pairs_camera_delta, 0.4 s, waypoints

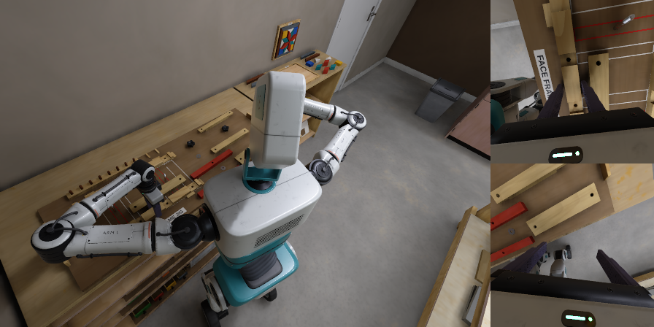R 131 -93 1188, -10 64 76, 97 -10 22, 128. L -375 192 1025, -12 65 75, -70 -59 40, 47. Base. Camera 984, 11 -64 -76

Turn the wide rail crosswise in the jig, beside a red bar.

R: position x=+0 y=+0 z=+0 | L: position x=+4 y=-54 z=-19 grip=+10 | base forward=+0 left=+0 turn_left=+0.0
